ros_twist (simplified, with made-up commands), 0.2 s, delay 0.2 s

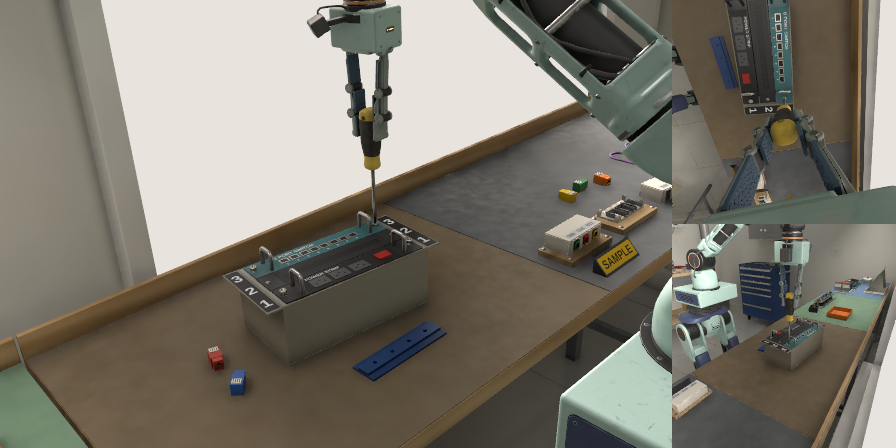R 637 -122 288, 0 0 -100, 100 9 0, 31. Base. Camera -154 602 639, 70 -57 -44, -65 -76 -6

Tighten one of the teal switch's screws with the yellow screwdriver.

twist: {linear: {x: 0.003, y: -0.005, z: -0.005}, angular: {x: 0.00, y: 0.02, z: -2.21}}
gripper: {position: 0.000}
cmd_vel: {linear: {x: 0.000, y: 0.000}, angular: {z: 0.00}}
